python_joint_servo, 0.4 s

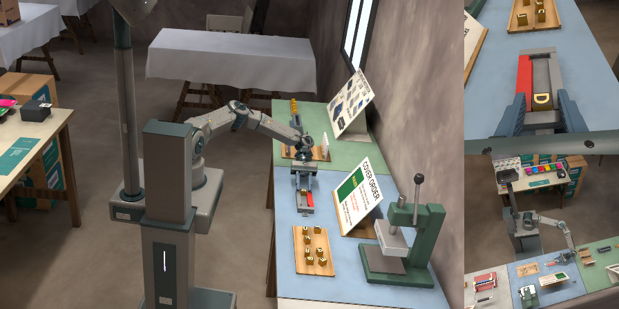R joints 14 94 -65 67 23 81 -66, 317 -451 38, -86 -8 -50, -9 100 0, 37. Torso joints 587. Base. Camera -1305 -346 1107, 86 11 -50, 16 -99 6
arm.servo_j([0.243, 1.642, -1.128, 1.168, 0.396, 1.416, -1.151])
arm.gripper.move(0.037)
torso.move(0.587)
base.move(0.000, 0.000, 0.000)

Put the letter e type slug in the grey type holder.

arm.servo_j([0.240, 1.632, -1.130, 1.171, 0.391, 1.422, -1.155])
arm.gripper.move(0.038)
